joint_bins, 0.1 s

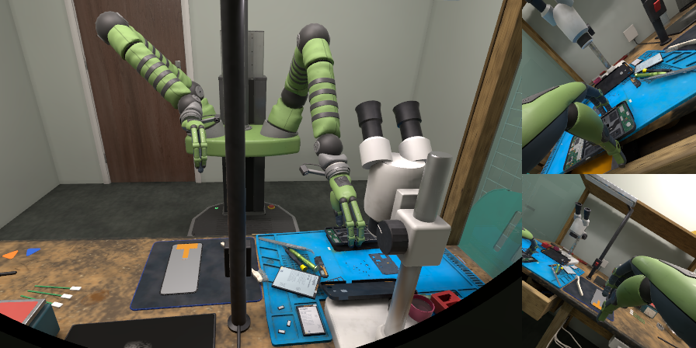R joints 28 37 43 131 17 -55 -52, 658 -121 136, 57 10 -82, 81 14 58, 30, tips 15 18 147, 23 63 144, 6 63 144. L joints -17 54 -28 94 15 -22 -14, 819 257 4, 33 12 -94, -94 -4 -34, 79, tips 14 4 146, 23 -89 144, 6 -89 145. Torso joints 358. Camera 1431 -2 440, -92 6 -39, 6 100 1

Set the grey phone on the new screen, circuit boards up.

128 128 128 128 128 128 128 65 128 128 128 128 128 128 128 128 128 128 128 128 128 128 128 128 138 128 131 127 128 124 129 129 126 128 128
